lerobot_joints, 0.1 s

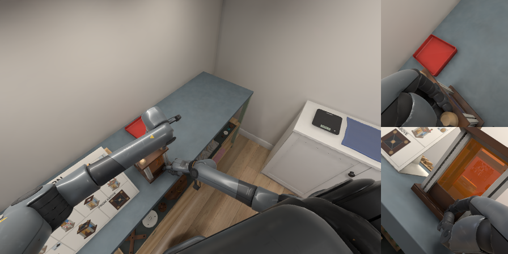R joints 3 25 -39 84 59 -19 -43, 486 -74 4, 22 25 -94, 64 69 34, 0, tips 35 77 94, 30 110 120, 6 40 65, -13 37 60. L joints 50 18 -65 86 33 -88 88, 549 -43 201, -29 -9 -95, -91 -29 31, 19, tips 17 -29 124, 25 -64 126, 6 -64 125, -13 -40 67. Torso joints 899. Base. Camera 121 -27 800, 61 -23 -76, -35 -94 0
{"right_j1.pos": 2.6, "right_j2.pos": 24.9, "right_j3.pos": -39.1, "right_j4.pos": 84.1, "right_j5.pos": 59.3, "right_j6.pos": -18.8, "right_j7.pos": -42.8, "right_grip.pos": 0, "right_thumb_x.pos": 35.2, "right_thumb_y.pos": 77.4, "right_thumb_z.pos": 94.4, "right_index_x.pos": 29.5, "right_index_y.pos": 109.7, "right_index_z.pos": 120.3, "right_middle_x.pos": 5.6, "right_middle_y.pos": 40.4, "right_middle_z.pos": 64.9, "right_ring_x.pos": -13.0, "right_ring_y.pos": 37.1, "right_ring_z.pos": 59.9, "left_j1.pos": 49.5, "left_j2.pos": 18.4, "left_j3.pos": -65.3, "left_j4.pos": 86.0, "left_j5.pos": 33.0, "left_j6.pos": -88.2, "left_j7.pos": 88.2, "left_grip.pos": 20, "left_thumb_x.pos": 17.0, "left_thumb_y.pos": -28.7, "left_thumb_z.pos": 123.9, "left_index_x.pos": 25.1, "left_index_y.pos": -64.4, "left_index_z.pos": 125.5, "left_middle_x.pos": 5.6, "left_middle_y.pos": -64.1, "left_middle_z.pos": 125.0, "left_ring_x.pos": -13.1, "left_ring_y.pos": -40.4, "left_ring_z.pos": 66.6, "t1.pos": 899.0, "forward.pos": 0.0, "left.pos": 0.0, "turn_left.pos": 0.0}

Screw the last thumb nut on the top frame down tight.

{"right_j1.pos": 2.7, "right_j2.pos": 24.0, "right_j3.pos": -38.6, "right_j4.pos": 82.8, "right_j5.pos": 56.8, "right_j6.pos": -20.1, "right_j7.pos": -41.4, "right_grip.pos": 0, "right_thumb_x.pos": 35.2, "right_thumb_y.pos": 77.3, "right_thumb_z.pos": 94.4, "right_index_x.pos": 29.5, "right_index_y.pos": 97.7, "right_index_z.pos": 124.3, "right_middle_x.pos": 5.6, "right_middle_y.pos": 40.4, "right_middle_z.pos": 64.8, "right_ring_x.pos": -12.7, "right_ring_y.pos": 37.1, "right_ring_z.pos": 59.8, "left_j1.pos": 52.1, "left_j2.pos": 22.5, "left_j3.pos": -68.1, "left_j4.pos": 87.6, "left_j5.pos": 39.2, "left_j6.pos": -78.3, "left_j7.pos": 65.5, "left_grip.pos": 4, "left_thumb_x.pos": 17.0, "left_thumb_y.pos": -32.7, "left_thumb_z.pos": 122.9, "left_index_x.pos": 25.1, "left_index_y.pos": -60.4, "left_index_z.pos": 124.5, "left_middle_x.pos": 5.6, "left_middle_y.pos": -60.1, "left_middle_z.pos": 124.0, "left_ring_x.pos": -13.2, "left_ring_y.pos": -40.4, "left_ring_z.pos": 66.0, "t1.pos": 897.6, "forward.pos": 0.0, "left.pos": 0.0, "turn_left.pos": 0.0}
